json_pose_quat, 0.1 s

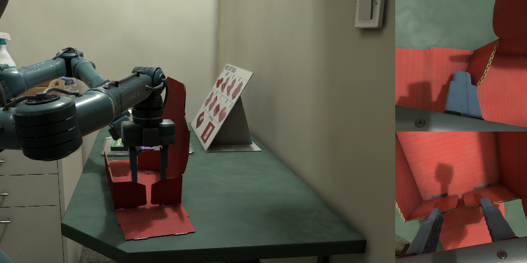R 478 -100 878, 0 1 -100, 99 15 0, 53. L 464 163 843, 48 -23 -85, -5 -97 24, 0. Base. Camera 467 -985 1185, 13 96 -23, 99 -13 1
{"right": {"position": [0.478, -0.100, 0.878], "rotation": [0.002, -0.651, -0.759, -0.002], "gripper": 0.053}, "left": {"position": [0.464, 0.163, 0.843], "rotation": [0.122, 0.961, 0.008, 0.249], "gripper": 0.000}, "base": [0.000, 0.000, 0.000]}

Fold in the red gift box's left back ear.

{"right": {"position": [0.478, -0.100, 0.866], "rotation": [0.005, -0.651, -0.759, 0.003], "gripper": 0.054}, "left": {"position": [0.461, 0.130, 0.842], "rotation": [0.108, 0.965, 0.042, 0.235]}}
